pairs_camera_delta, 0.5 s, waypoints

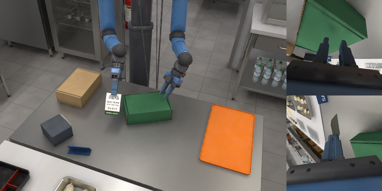R -149 -12 1414, -11 99 -11, 6 11 99, 0. L 116 -8 1514, -47 82 34, 59 57 -58, 28. Base. Camera 1111, 3 -75 -66

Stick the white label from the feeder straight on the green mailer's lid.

R: position x=+171 y=-42 z=+58 rotation rx=+0.5 ry=-13.2 rz=-11.6 grip=-1 | L: position x=+0 y=+0 z=+0 | base forward=+0 left=+0 turn_left=+0.0
